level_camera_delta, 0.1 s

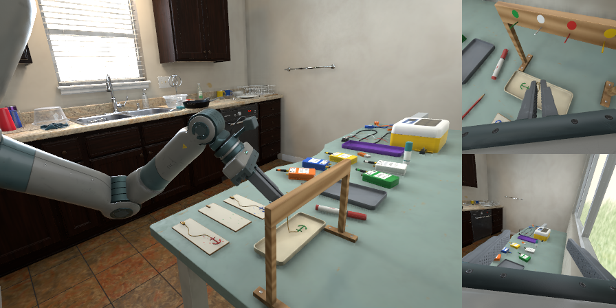R 319 -95 313, 47 7 88, 88 0 -47, 128. L 108 300 539, 66 74 -14, -23 2 -97, 9. Camera 404, -2 30 95, 100 6 0

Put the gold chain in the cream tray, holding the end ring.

R500500500500500500500 L484531484499493501499
